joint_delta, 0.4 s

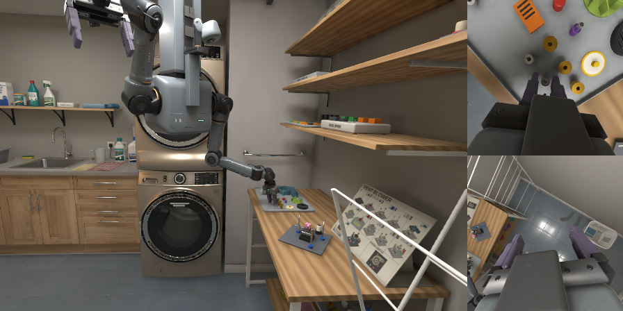R joints 152 -1 114 79 75 40 -165, 508 -500 1645, 43 0 -90, 0 -100 0, 94. L joints -18 -1 34 95 21 -69 42, 218 548 922, -3 32 -95, 100 7 0, 28. Torso joints 779. Base. Camera 1111 -682 1515, -71 68 -19, 69 72 3

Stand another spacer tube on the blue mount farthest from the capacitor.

L504500500491498507501472 B500500500
